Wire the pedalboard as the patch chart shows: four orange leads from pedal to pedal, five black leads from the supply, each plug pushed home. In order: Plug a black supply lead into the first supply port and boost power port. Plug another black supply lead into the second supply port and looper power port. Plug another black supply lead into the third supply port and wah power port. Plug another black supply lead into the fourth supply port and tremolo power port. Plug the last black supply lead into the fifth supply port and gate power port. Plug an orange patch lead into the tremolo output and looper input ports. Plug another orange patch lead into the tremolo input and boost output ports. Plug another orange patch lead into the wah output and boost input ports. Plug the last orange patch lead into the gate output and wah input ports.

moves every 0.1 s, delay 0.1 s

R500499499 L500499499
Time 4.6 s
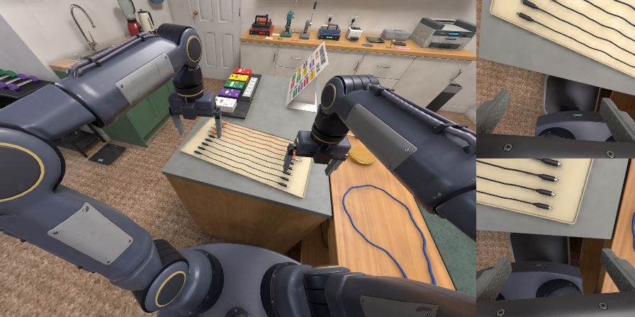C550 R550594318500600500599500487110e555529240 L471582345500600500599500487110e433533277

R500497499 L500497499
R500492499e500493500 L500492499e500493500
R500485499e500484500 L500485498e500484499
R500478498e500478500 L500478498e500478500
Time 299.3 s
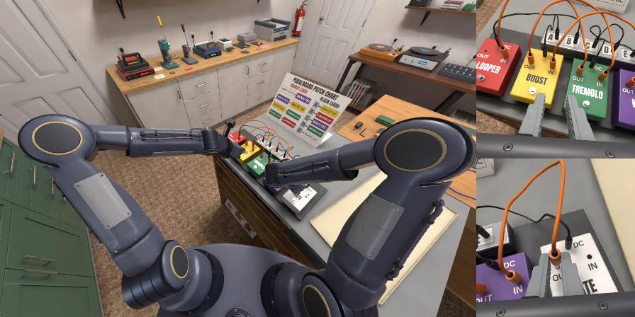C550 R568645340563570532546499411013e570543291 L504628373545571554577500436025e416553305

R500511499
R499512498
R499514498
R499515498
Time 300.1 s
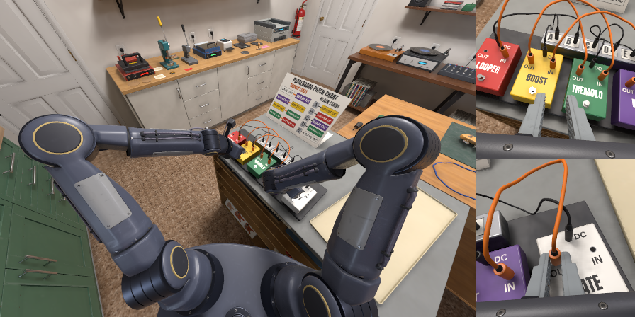C550 R568652340565568533546499411013e567547298 L504628373545571554577500436025e416553306

R500499498
R500498499
hold
hold
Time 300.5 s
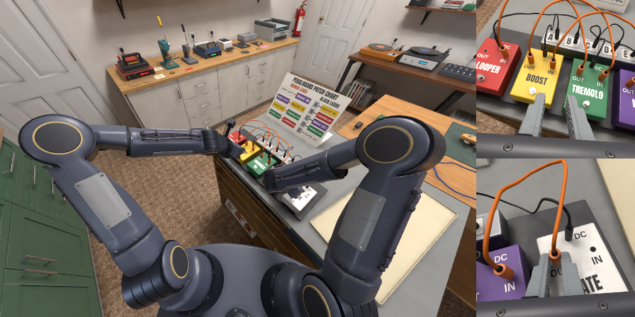C550 R568652340563570532546499411013e568547296 L504628373545571554577500436025e416553305

hold
R500498499501500500513
hold
hold
hold
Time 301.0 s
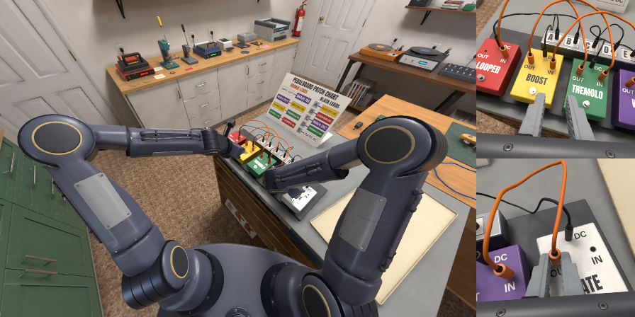C550 R568652340563570533546500411013e568547296 L504628373545571554577500436025e416553305

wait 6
R501500499
hold
hold
hold
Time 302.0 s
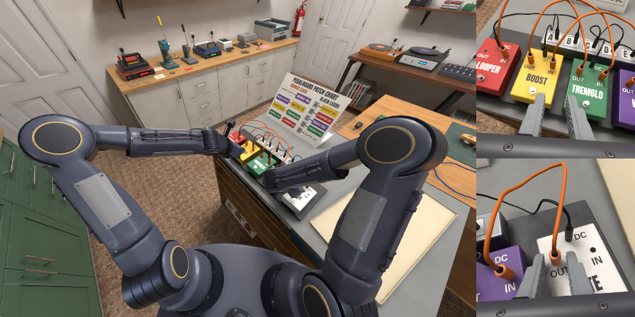C550 R568652340563570533546500411026e568547296 L504628373545571554577500436025e416553305

R495494496
R490487493
R483479490
R479474488e498491485
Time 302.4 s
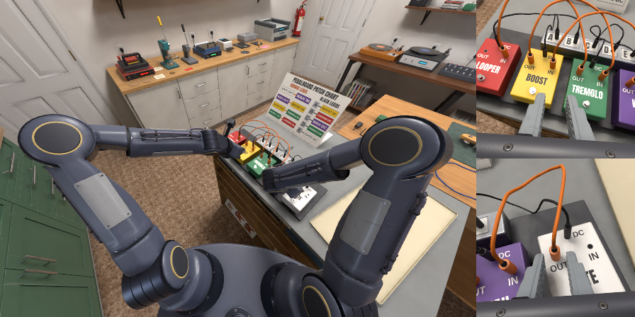C550 R564647338563570533546500411026e567544293 L504628373545571554577500436025e416553305

R477465486
R479460482499499500500
R492464474499495501500
R509475465498491501500
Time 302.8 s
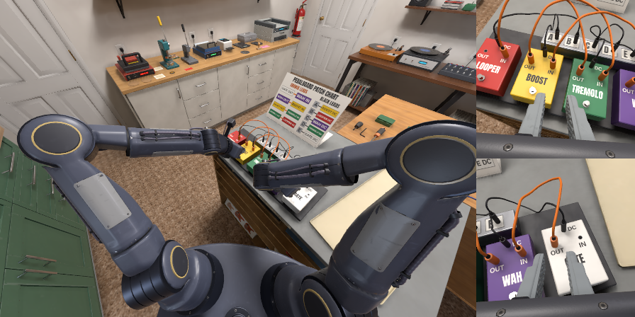C550 R556632330562571534549500413026e569537280 L504628373545571554577500436025e416553305

R524486460498489502500
R530495460498488503500
R534499460498488503500
R534499459498487502500
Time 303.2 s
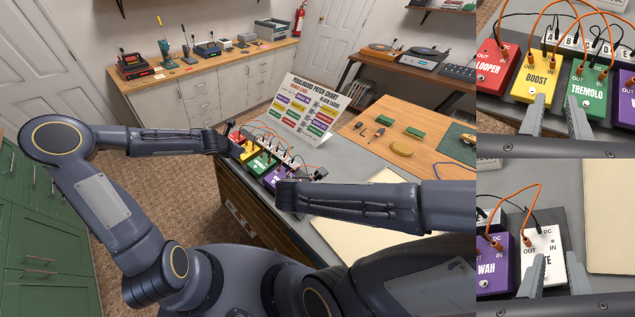C550 R567629314553574542563499423026e580533250 L504628373545571554577500436025e416553306

R532499461498488502500
R528498466498489502500
R519498477498493502500
R507498490499497501500
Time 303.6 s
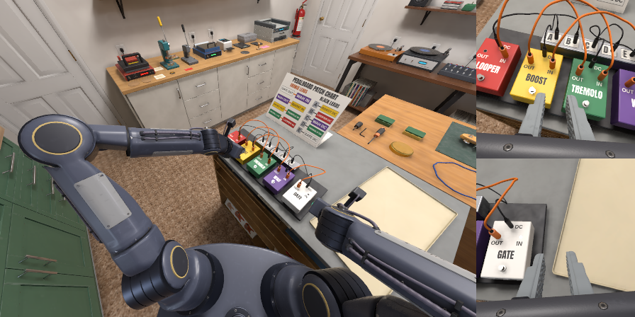C550 R579628301543576548575500433026e582541214 L504627373545571554577500436025e416553306

R501499499 L499500500
hold
hold
hold
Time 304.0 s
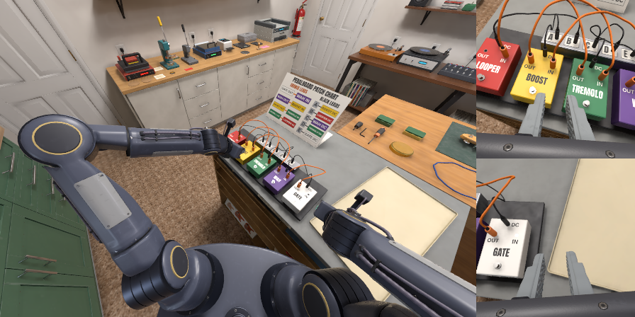C550 R579628300543577548575500434026e582541212 L504628373545571554577500436025e416553306

hold
hold
hold
hold
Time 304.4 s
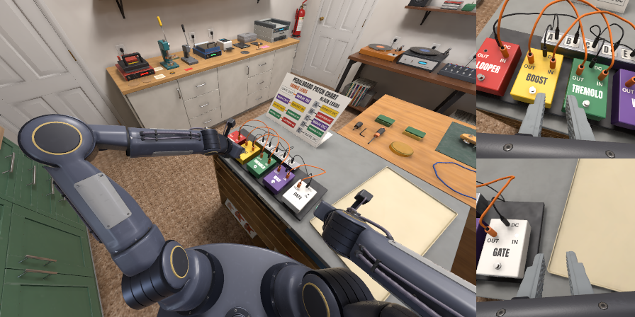C550 R579628300543577548575500434026e582541212 L504628373545571554577500436025e416553306

hold
hold
hold
hold
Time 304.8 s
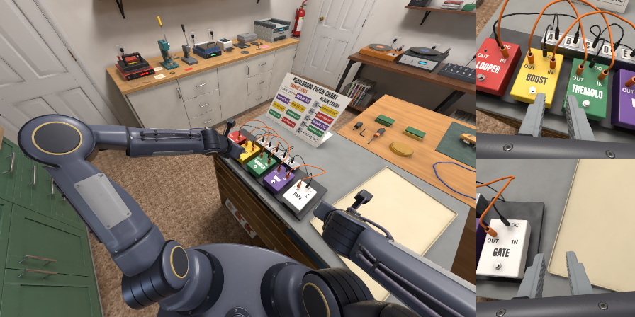C550 R579628300543577548575500434026e582541212 L504628373545571554577500436025e416553306

done
